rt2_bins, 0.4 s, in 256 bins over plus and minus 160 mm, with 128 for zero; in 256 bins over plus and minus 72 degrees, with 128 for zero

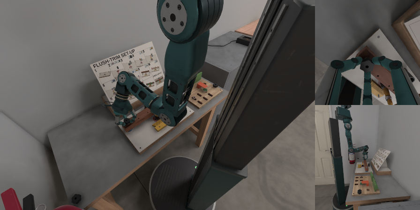R 369 -36 91, 0 0 -100, -22 -98 0, 29, tips 0 -23 153, 19 11 153, -20 12 153. Base. Camera 17 343 709, 27 -63 -72, -94 -35 -5

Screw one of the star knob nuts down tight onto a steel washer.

0 128 128 128 128 128 97 236 128 137 123 116 121 121 140 121 121 128 128 128
